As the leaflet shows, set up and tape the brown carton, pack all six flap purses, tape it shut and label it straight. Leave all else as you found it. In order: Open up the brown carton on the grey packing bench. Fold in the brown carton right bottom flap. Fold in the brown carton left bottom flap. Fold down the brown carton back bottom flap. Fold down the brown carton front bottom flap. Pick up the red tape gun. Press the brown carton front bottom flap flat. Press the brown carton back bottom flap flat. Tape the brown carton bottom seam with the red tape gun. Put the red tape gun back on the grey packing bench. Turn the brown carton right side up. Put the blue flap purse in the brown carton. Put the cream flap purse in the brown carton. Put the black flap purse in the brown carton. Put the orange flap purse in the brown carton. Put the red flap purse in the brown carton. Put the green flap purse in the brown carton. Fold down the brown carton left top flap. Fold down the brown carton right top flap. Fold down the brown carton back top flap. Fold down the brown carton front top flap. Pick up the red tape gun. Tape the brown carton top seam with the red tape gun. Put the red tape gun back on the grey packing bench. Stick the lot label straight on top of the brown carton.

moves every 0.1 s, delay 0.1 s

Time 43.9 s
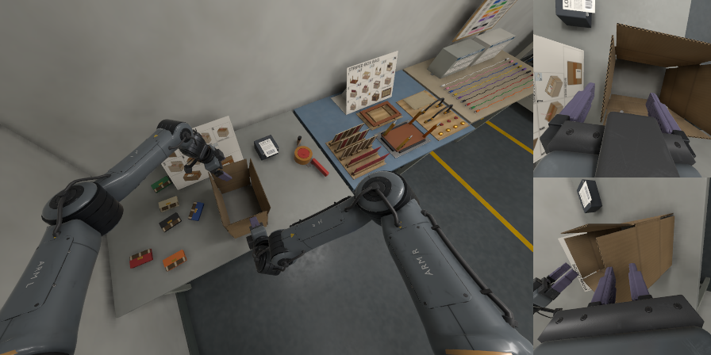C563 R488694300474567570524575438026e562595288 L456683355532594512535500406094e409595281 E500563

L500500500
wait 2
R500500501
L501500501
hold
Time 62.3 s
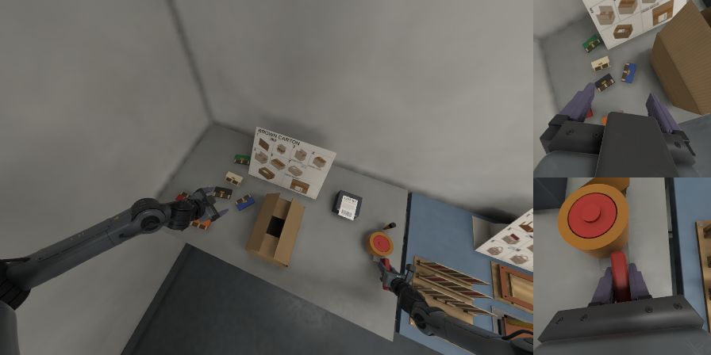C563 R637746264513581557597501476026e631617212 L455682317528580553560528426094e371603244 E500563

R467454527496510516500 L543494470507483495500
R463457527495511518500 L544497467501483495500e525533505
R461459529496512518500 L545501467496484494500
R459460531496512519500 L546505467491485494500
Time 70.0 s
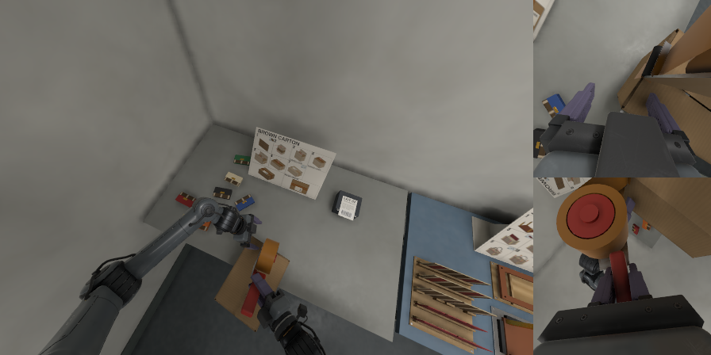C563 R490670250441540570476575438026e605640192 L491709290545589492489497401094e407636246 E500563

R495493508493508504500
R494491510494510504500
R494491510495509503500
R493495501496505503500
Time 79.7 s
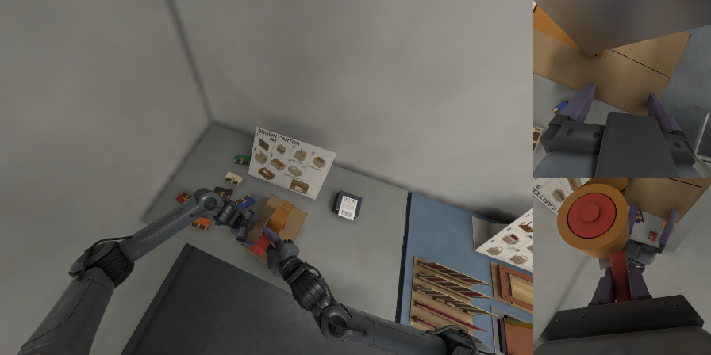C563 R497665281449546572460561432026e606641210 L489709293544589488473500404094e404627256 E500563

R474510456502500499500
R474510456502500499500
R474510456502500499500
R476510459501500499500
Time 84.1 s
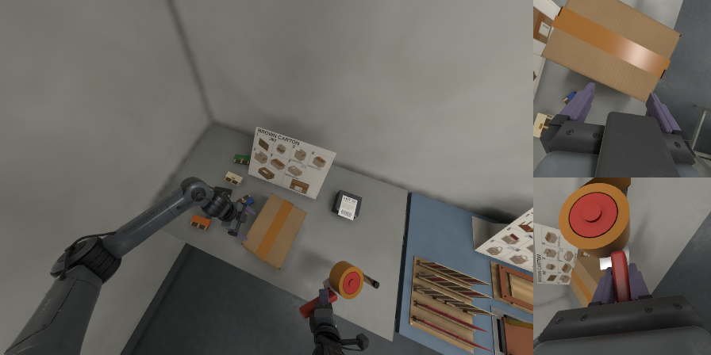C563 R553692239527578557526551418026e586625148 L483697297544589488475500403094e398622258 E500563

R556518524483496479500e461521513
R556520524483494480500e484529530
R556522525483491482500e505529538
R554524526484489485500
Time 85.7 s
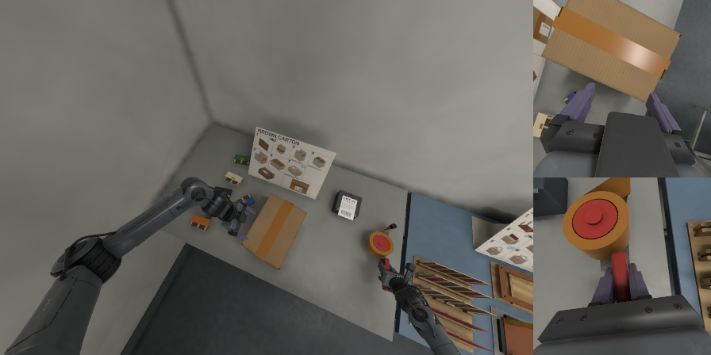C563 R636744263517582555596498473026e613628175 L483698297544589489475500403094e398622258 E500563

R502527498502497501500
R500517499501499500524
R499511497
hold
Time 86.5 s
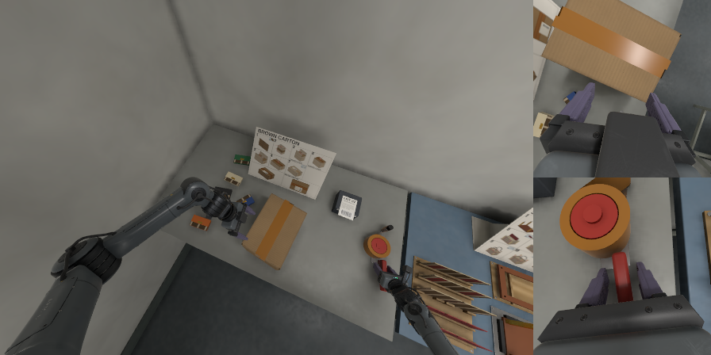C563 R637755262513581556597500478050e611635185 L482698297544589488475500403094e398622258 E500563

hold
R496481487500500501500 L484492510507497491460
R492461476500500503500 L468484519513495482460
R482452475500499509500e522459458 L457481520513495478460
R475447488501498516500e522457468 L458477525512495476460
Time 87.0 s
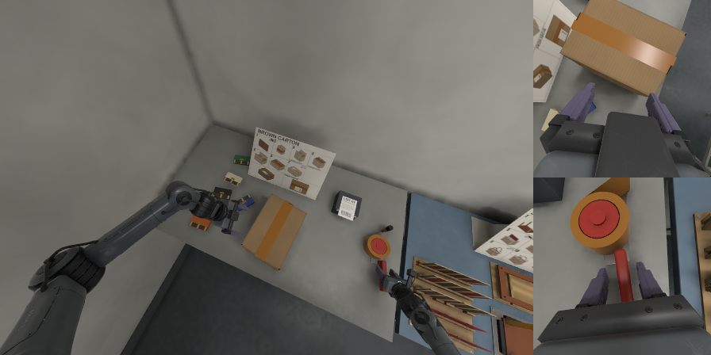C563 R636747257512582556597502478050e615627176 L476694301555583498479512403091e388621250 E500563

R469444499500497521500e525456480 L456473529511496475473
R465446503498497523500e524460491 L458475526510498476500
R462446508495499524500 L473484517506500484500
R460448511493500525500 L491494506502500494500
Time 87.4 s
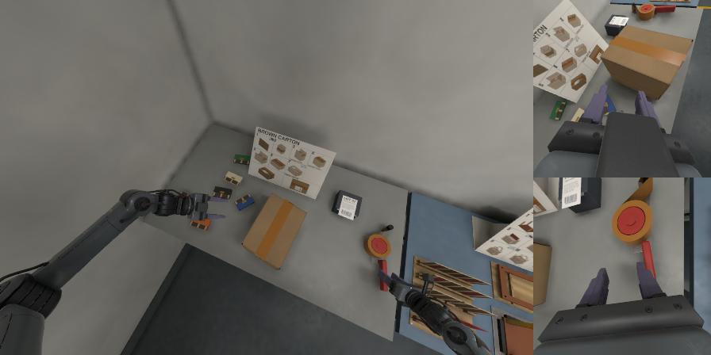C563 R623723254487582555594528480050e625609166 L457684312580558514492533406050e376615238 E500563

R459450515491501525500
R457452517489503525500e509493510 L500501499
R455455521488504524500e503507512
R454459525487505524500
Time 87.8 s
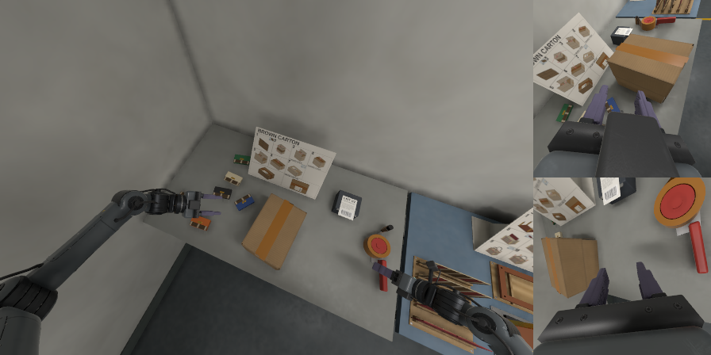C563 R605701260458579545578557472050e631600169 L455682314583553515494535406050e375615237 E500563

R454463528486506524500
R454466531485507524500
R452470534485507524500e505516538
R452474536486507524500e500521539
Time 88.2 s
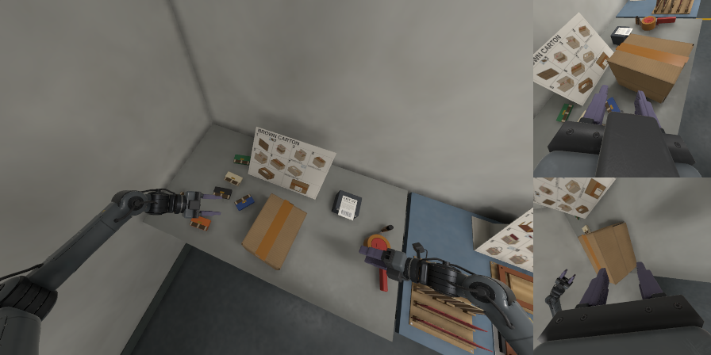C563 R585685272436568535551572452050e634606180 L455682314583554515494535406050e375615237 E500563

R452479537486506524500e492530539
R450483538486505524500e482538540
R449487539487503524500e474541543
R449491539488501525500e468540546
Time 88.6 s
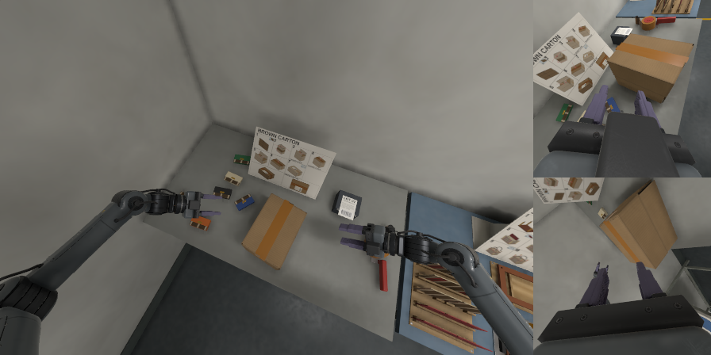C563 R563676288417549529519572433050e630618197 L455682314583554515494535406050e375615237 E500563

R449495538488499526500
R453498535490497523500
R471499522494497514500
R491500507
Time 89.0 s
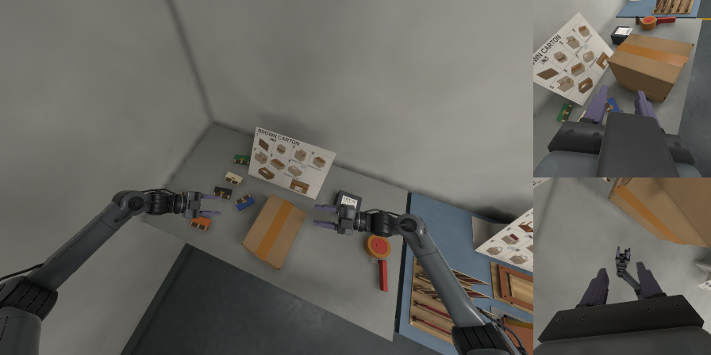C563 R541673304404519521495561421050e615634219 L455683314583554515494535406050e375615237 E500563

hold
hold
hold
hold
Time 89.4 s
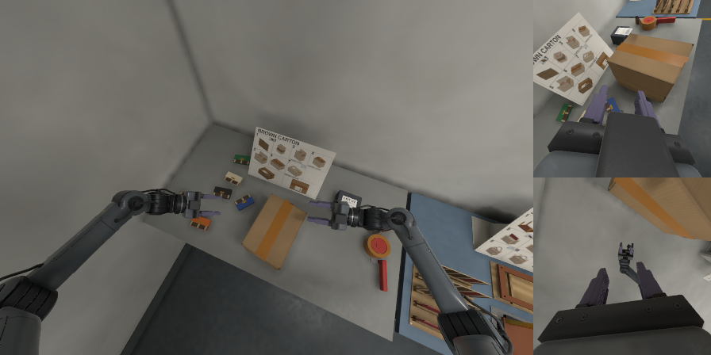C563 R539674306403516520493559420050e613635222 L455683314583554515494535406050e375615237 E500563

R501500500
R501500500
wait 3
B500502496
B501508486
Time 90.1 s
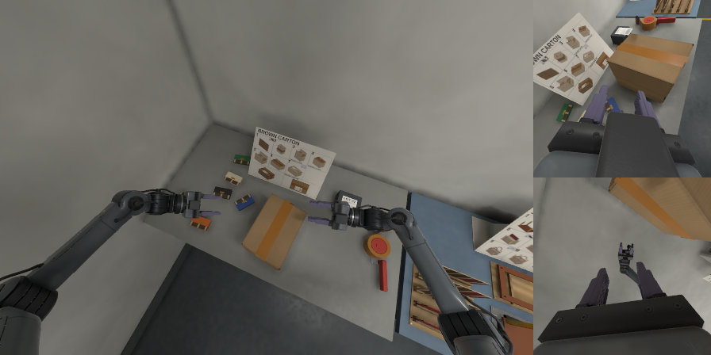C563 R539674306403516520493559420050e613634222 L455683314583554515494535406050e375615237 E500563

B503517472
B504525457
B506532445
B507537437
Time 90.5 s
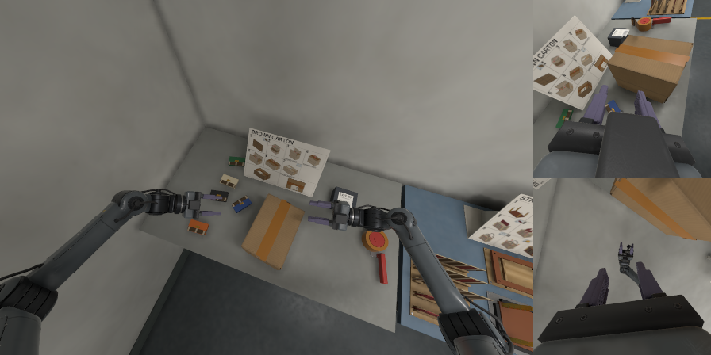C563 R539673306403516520493559420050e613634222 L455683314583554515494535406050e375615237 E500563

B508540431
B508540429
B508539430
B508537435
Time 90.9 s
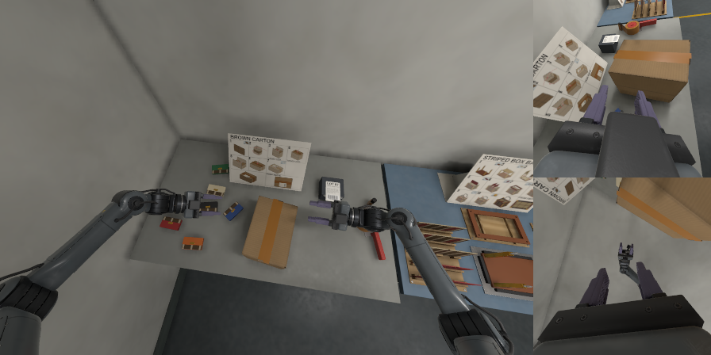C563 R539674306403516520493559420050e613634222 L455683314583554515494535406050e375615237 E500563

B507533443
B505527454
B503519467
B502510482
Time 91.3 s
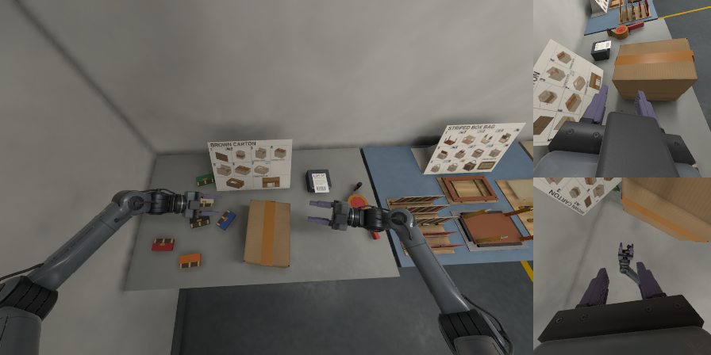C563 R539674306403516520493559420050e613634222 L455682314583554515494535406050e375615237 E500563

hold
R501500500
hold
hold
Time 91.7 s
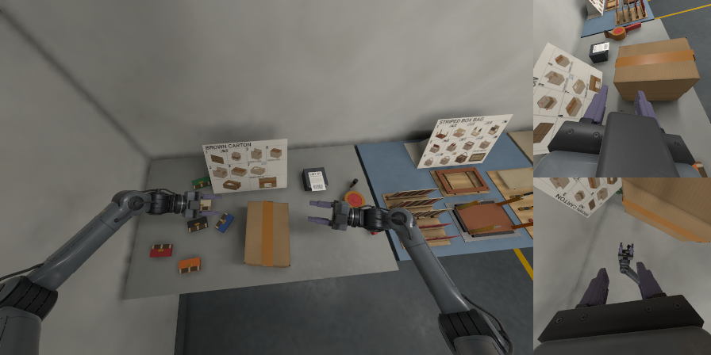C563 R539674306403516520493559420050e613634222 L455683314583554515494535406050e375615237 E500563

hold
R500501500 L500501500
R500504500e500504500 L500505500e500504500
R500509500e500510500 L500510500e500510500
R500515500e500516500 L500514500e500516500
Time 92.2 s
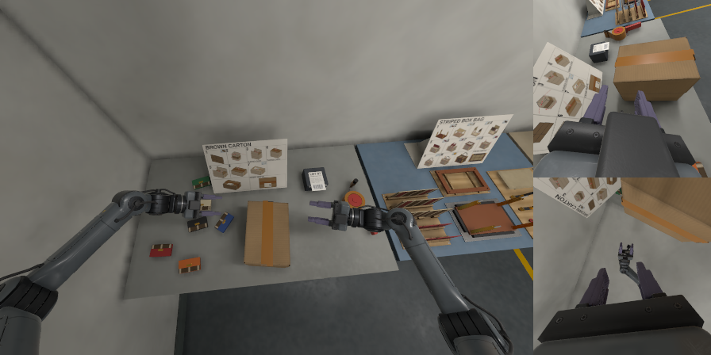C563 R539674306403516520493559420050e613634222 L455683314583554515494535406050e375615237 E500563

R500519500e500519500 L500519500e500519500
R500523500e499521501 L500523500e501521501
R500526500e499521502 L500526500e502522501
R500524500e500520501 L500523500e501522500
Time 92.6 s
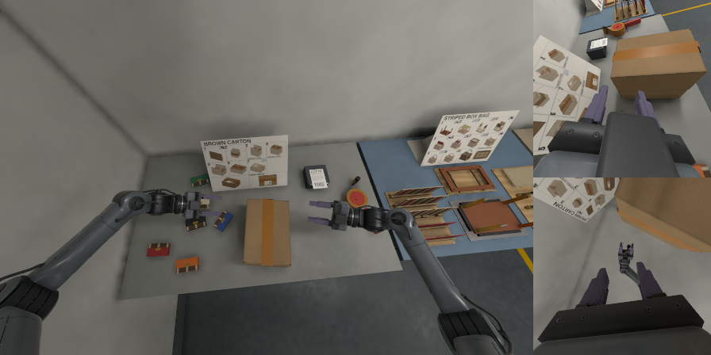C563 R539674306403516520493559420050e613635222 L455684314583554515494535406050e376615238 E500563

R500521500e500520500 L500520500e500521500
R500520500e500520499 L500520500e500520500
R500520500e500520500 L500521500e500520500
R500519500e500520499 L500519500e500520500
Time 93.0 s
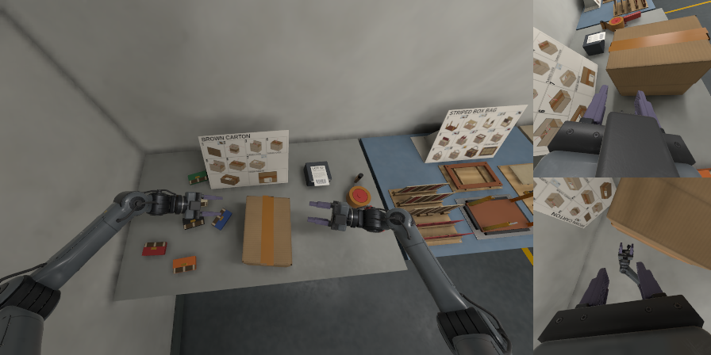C563 R539675306403516520493559420050e613635223 L455684314583554515494535406050e376616238 E500563

R500520500e500520500 L500520500e500520500
R500520499e500520499 L500519500e499519500
R500520500e500520500 L500520500e500520500
R500519500e500520500 L500519500e500520500
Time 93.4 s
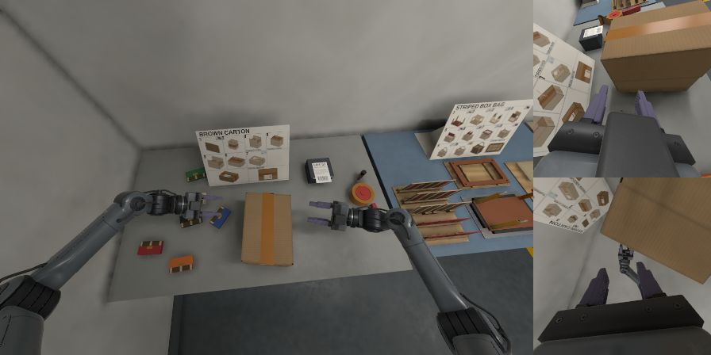C563 R539675306403516520493559420050e613635223 L455684314583554515494535406050e376616238 E500563

R500519500e500520500 L500519500e500520500
R500520500e500520500 L500520500e500520500
R500520500e500520500 L500520500e500520500
R500520500e500520500 L500520500e500520500
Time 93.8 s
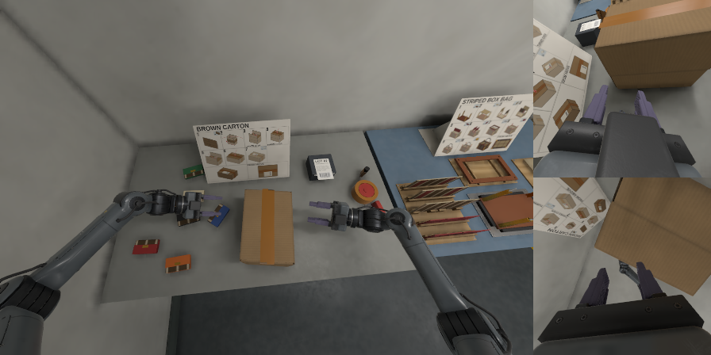C563 R539675306403516520493559420050e613635223 L455684314583554515494535406050e376616238 E500563

R500520500e500520500 L500520500e500520500
R500519500e500520500 L500519500e499519500
R500519500e500520500 L500519500e500520500
R500519500e500520499 L500519500e500520500
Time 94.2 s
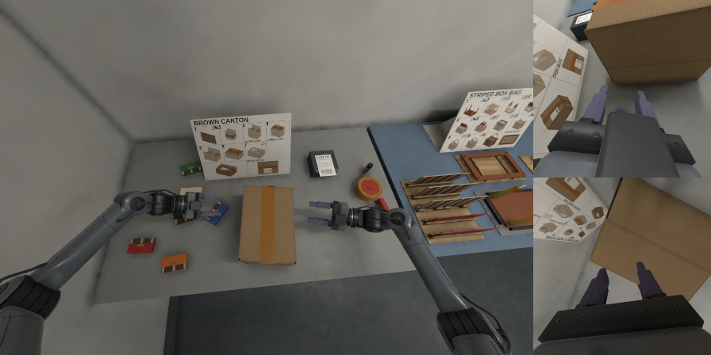C563 R539675306403516520493559420050e613635223 L455684314583554515494535406050e376616238 E500563

R500516500e501519498 L500516499e498518499
R500510500e502515498 L500510500e498514499
R500504500e501508499
hold
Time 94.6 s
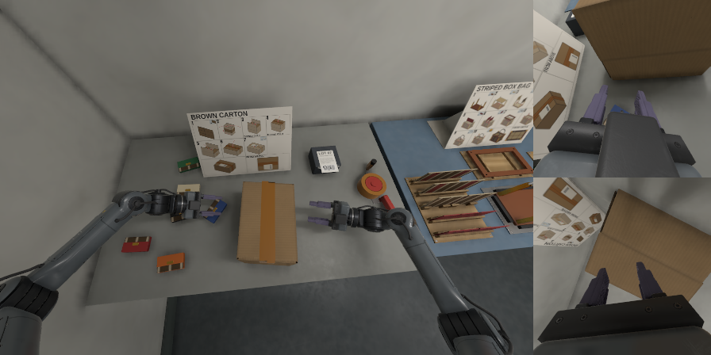C563 R539674306403516520493559420050e613634222 L455683314583554515494535406050e375615237 E500563

hold
hold
hold
R490504487492498501500 L519496481499503489500
R480508474484496502500 L536490462499505477500
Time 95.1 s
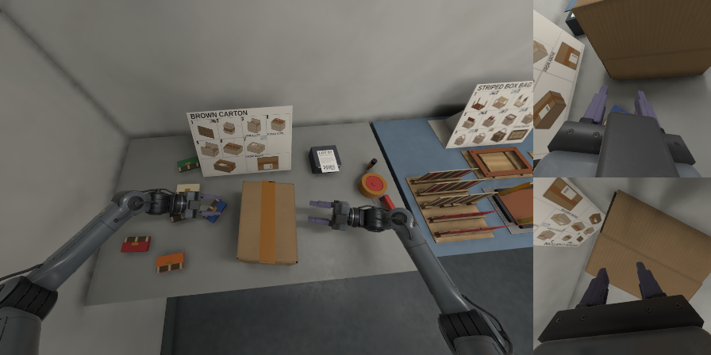C563 R539673306403516520493559420050e613634222 L455682314583554515494535406050e375615237 E500563

R480510471482495503500 L541489454499507473500
R484507477483496502500 L535489461499507475500
R491502490489497501500 L521491480499505484500
L507497493
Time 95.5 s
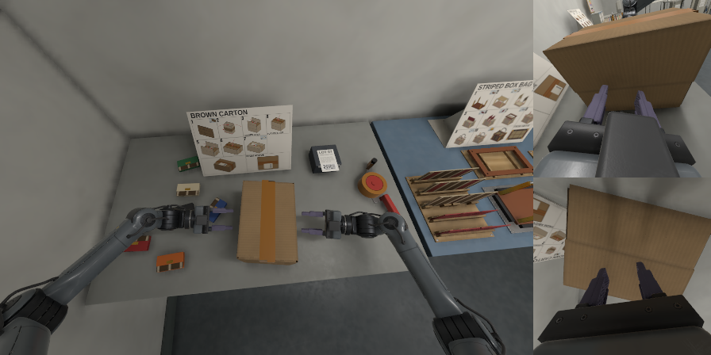C563 R531677295402517510497537407050e611637220 L471678297598521505498535406050e378623231 E500563

hold
hold
hold
hold
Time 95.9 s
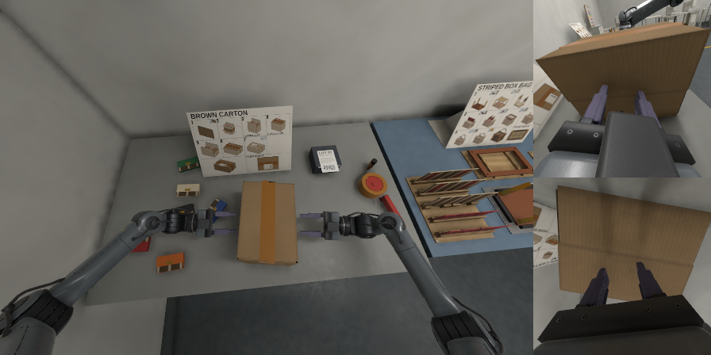C563 R531677294402516508498534406050e610637221 L472677295599516503498534406050e379624230 E500563

hold
hold
L501500500
hold
hold
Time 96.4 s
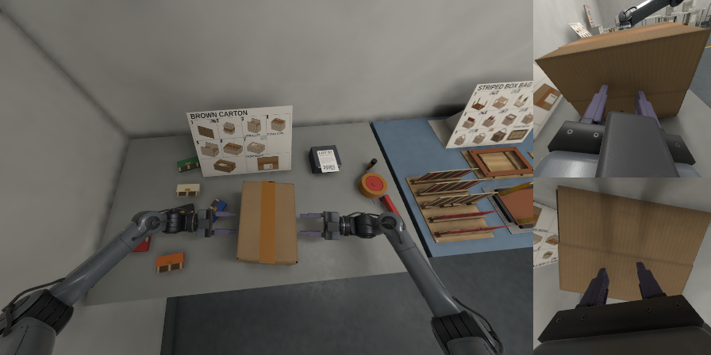C563 R531677294402516508498534406050e610637221 L473677295599516503498534406050e379624230 E500563

hold
R490500500 L508501499
R481500500 L515501498500499500500
R481501500 L515500499
R488501500 L510500499
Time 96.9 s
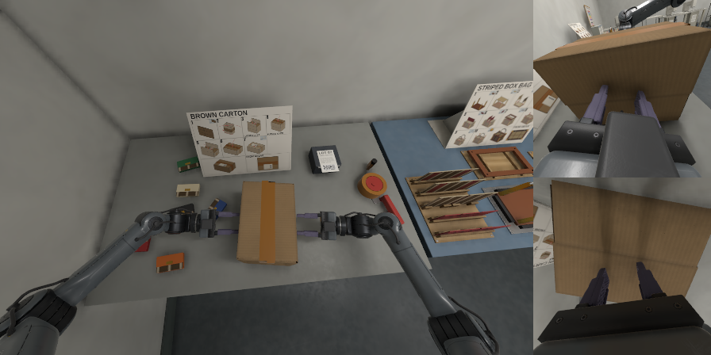C563 R527677294402516508498534406050e608638221 L476677295599516504498534406050e381625230 E500563

R494500500
hold
hold
R494493499496500500500 L507492499496500500500
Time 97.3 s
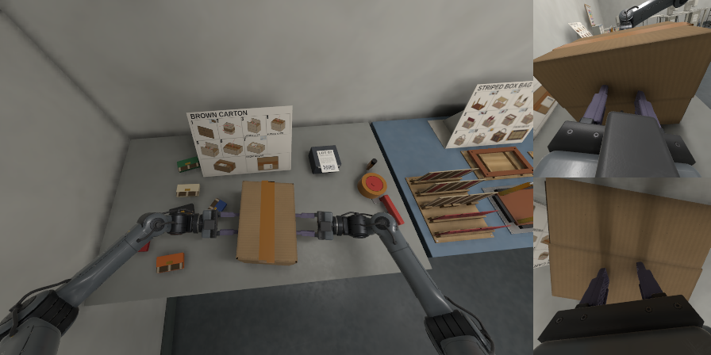C563 R525677295402516508498534406050e608639221 L477677295599517504498534406050e381626230 E500563

R494485499492500500500 L507484499492500500500
R494478499487500501500 L506477500487501500500
R493474500483500501500e502498503 L506474500483501499500
R494475500481500501500e505495506 L506474500481500499500
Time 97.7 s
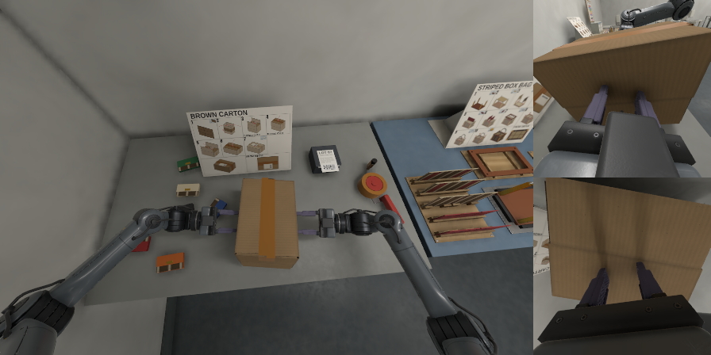C563 R525670294402517506498519402050e608638220 L477670295598517501498520402050e380624230 E500563

R494478500481499502500e507493508 L507477499480500499500
R494483499481500502500e507494509 L507483499481500499500
R494487499481500502500 L507487499481500499500
R494490499481500502500e499499507 L507489499481500498500
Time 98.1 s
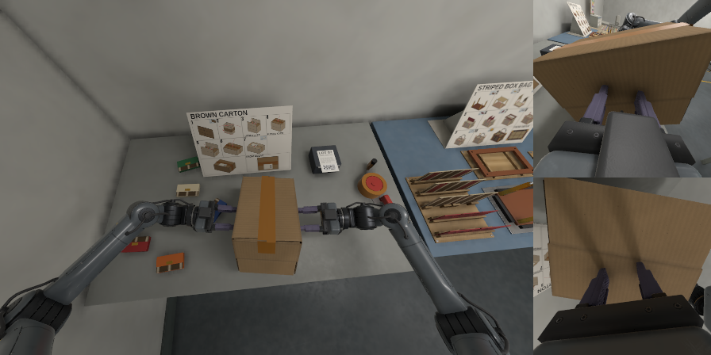C563 R525661295401516501498491400050e612635223 L477662295599516497498491400050e379623231 E500563

R493491499481500503500e501497507 L506490499481500498500
R494493499481500503500e500498506 L506493499480500498500
R494496499481500502500e497501504 L507495499480499498500
R494499499481501502500e499500504 L507499499481499498500
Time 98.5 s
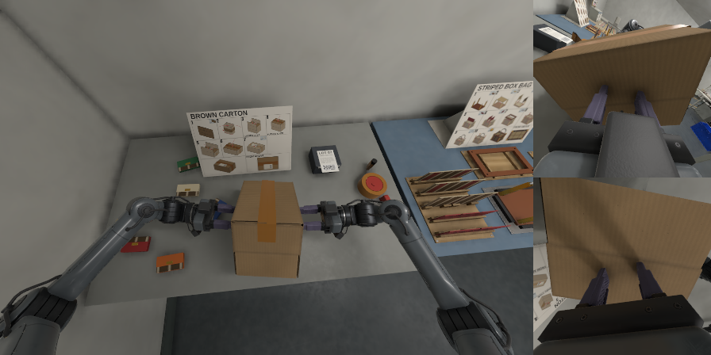C563 R525658295401512497498462407050e613634225 L477658295599512493498462407050e380624232 E500563

R494502499481501503500e499499504 L506501499481499499500
R494503499481501503500 L507502500480499499500
R494503499481501503500 L506503500480498498500
R494503499481502503500 L506503499481498498500
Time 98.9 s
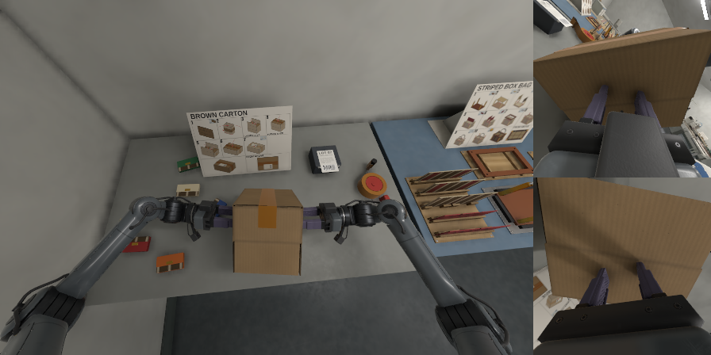C563 R525659295400507497498437422050e613633227 L478659295599507492499437422050e383626232 E500563

R494503499481502502500e496504498 L506503498481498499500
R494503499481502502500e500501499 L506503499481498499500
R494503500481502502500 L506503500481498498500
R494503499480502502500 L506503499480497499500
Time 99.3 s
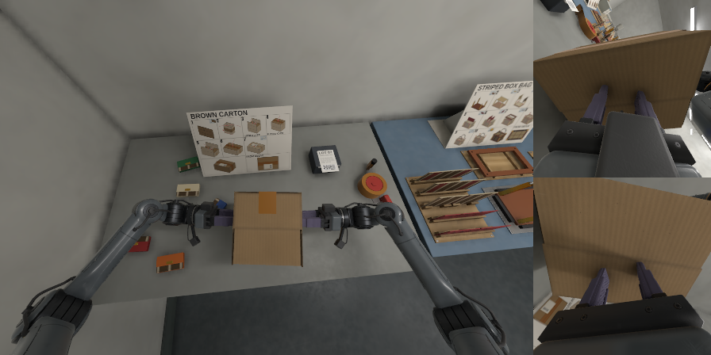C563 R525660295400503499499418443050e612634226 L478660295600502495499418443050e385629231 E500563

R494503499480502502500 L505503499480497499500
R494503498481503502500 L505503499481498499500
R495502499481503502500 L505502500481498500500
R495502500481503502500 L506502499481497500500
